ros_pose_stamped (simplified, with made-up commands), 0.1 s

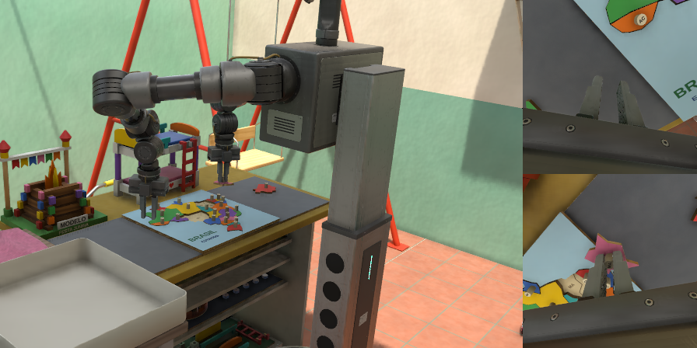R 506 -103 83, -1 0 -100, -48 -88 1, 10. L 421 327 82, 0 -1 -100, -84 -54 0, 21. Base. Camera -889 1477 798, 58 -75 -31, -78 -63 7
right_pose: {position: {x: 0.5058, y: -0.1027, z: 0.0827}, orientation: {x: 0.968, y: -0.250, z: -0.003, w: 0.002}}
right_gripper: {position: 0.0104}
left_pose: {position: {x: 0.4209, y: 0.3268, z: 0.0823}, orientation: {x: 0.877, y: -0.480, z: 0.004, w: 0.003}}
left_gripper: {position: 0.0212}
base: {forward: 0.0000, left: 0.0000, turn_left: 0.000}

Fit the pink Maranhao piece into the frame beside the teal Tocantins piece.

right_pose: {position: {x: 0.5005, y: -0.0658, z: 0.0815}, orientation: {x: 0.941, y: -0.338, z: -0.004, w: 0.002}}
right_gripper: {position: 0.0000}
left_pose: {position: {x: 0.4307, y: 0.3818, z: 0.0822}, orientation: {x: 0.876, y: -0.483, z: 0.003, w: 0.000}}
base: {forward: 0.0001, left: 0.0000, turn_left: 0.000}
